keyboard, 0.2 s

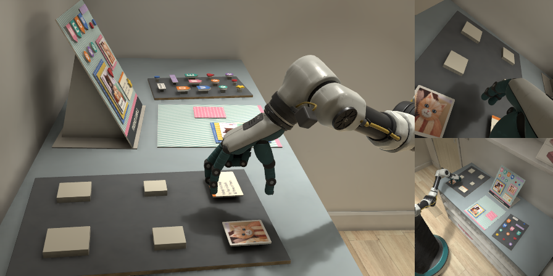R 77 437 813, 0 100 0, -100 0 4, 84, tips 15 -2 124, 23 96 125, 6 97 125, -10 40 66, -22 39 59. Base. Camera 506, 1 39 92, 100 -4 0

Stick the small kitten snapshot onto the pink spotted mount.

> d4 r2 s39 i1 q6 x1
